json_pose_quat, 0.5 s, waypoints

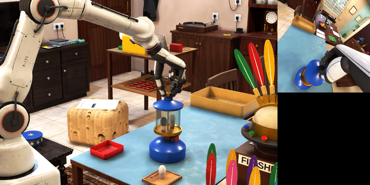R 726 3 1068, -1 -1 -100, 98 -20 -1, 18, tips 22 45 176, 34 85 178, 9 83 178, -14 58 81, -31 59 73. Camera -313 -1223 1549, 56 78 -29, 81 -59 0
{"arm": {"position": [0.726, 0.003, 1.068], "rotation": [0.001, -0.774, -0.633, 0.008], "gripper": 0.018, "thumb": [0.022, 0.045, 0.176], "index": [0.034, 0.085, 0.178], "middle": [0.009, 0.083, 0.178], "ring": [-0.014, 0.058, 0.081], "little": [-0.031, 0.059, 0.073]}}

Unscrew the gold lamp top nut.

{"arm": {"position": [0.727, 0.003, 1.069], "rotation": [0.003, -0.608, -0.794, 0.005], "gripper": 0.003, "thumb": [0.023, 0.065, 0.170], "index": [0.032, 0.075, 0.175], "middle": [0.008, 0.074, 0.173], "ring": [-0.015, 0.061, 0.080], "little": [-0.030, 0.059, 0.073]}}
